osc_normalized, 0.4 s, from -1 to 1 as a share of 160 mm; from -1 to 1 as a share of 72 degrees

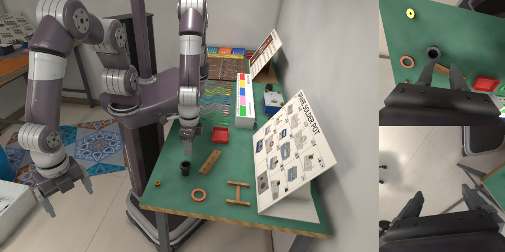R 239 -500 939, 0 0 -100, 0 100 0, 94. L 298 -89 907, 0 1 -100, -56 83 1, 40. Base. Camera 756 -555 1482, -57 58 -58, 71 70 0

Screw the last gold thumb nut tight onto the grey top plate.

[0.000, 0.000, 0.000, 0.000, 0.000, 0.000, -1.00, -0.096, -0.571, -0.009, -0.001, 0.003, 0.148, 0.09, 0.000, 0.000, 0.000]
